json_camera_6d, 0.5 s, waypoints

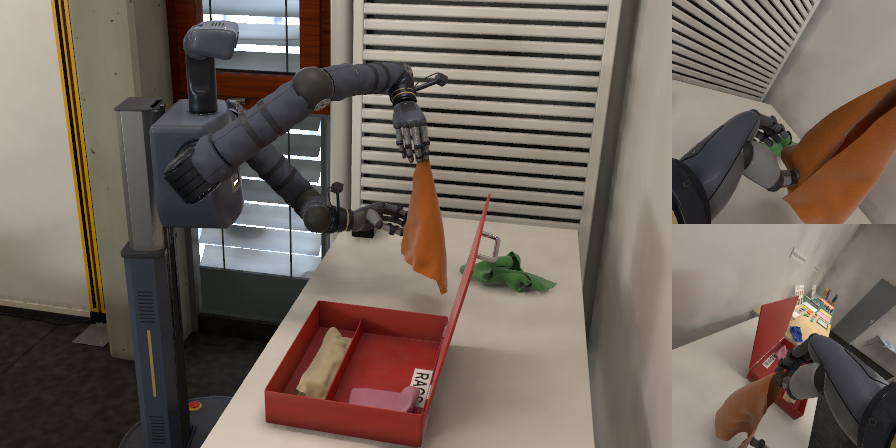R 205 -161 1861, 18 97 15, 2 15 -99, 0, tips 14 44 122, 22 54 125, 4 53 124, -13 49 122, -27 52 110. L 173 4 2005, 87 41 -26, -45 48 -75, 50, tips 15 -14 124, 21 -79 126, 4 -79 125, -12 -80 121, -28 -82 109. Base. Camera 1747, 0 -93 -38
{"right": {"position": [0.205, -0.161, 1.861], "rotation": [0.984, -0.179, -0.009, 0.018, 0.148, -0.989], "gripper": 0.000, "thumb": [0.014, 0.044, 0.122], "index": [0.022, 0.054, 0.125], "middle": [0.004, 0.053, 0.124], "ring": [-0.013, 0.049, 0.122], "little": [-0.027, 0.052, 0.110]}, "left": {"position": [0.173, 0.004, 2.005], "rotation": [0.178, -0.775, -0.606, -0.451, 0.483, -0.750], "gripper": 0.050, "thumb": [0.015, -0.014, 0.124], "index": [0.021, -0.079, 0.126], "middle": [0.004, -0.079, 0.125], "ring": [-0.012, -0.080, 0.121], "little": [-0.028, -0.082, 0.109]}, "base": [0.000, 0.000, 0.000]}

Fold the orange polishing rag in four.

{"right": {"position": [0.205, -0.161, 1.861], "rotation": [0.984, -0.179, -0.009, 0.018, 0.148, -0.989], "gripper": 0.000, "thumb": [0.017, 0.058, 0.117], "index": [0.021, 0.044, 0.121], "middle": [0.004, 0.050, 0.123], "ring": [-0.013, 0.050, 0.122], "little": [-0.027, 0.051, 0.110]}, "left": {"position": [0.173, 0.004, 2.005], "rotation": [0.178, -0.775, -0.606, -0.451, 0.483, -0.750], "gripper": 0.050, "thumb": [0.015, -0.013, 0.124], "index": [0.021, -0.080, 0.125], "middle": [0.004, -0.079, 0.125], "ring": [-0.012, -0.080, 0.121], "little": [-0.028, -0.082, 0.109]}, "base": [0.000, 0.000, 0.000]}
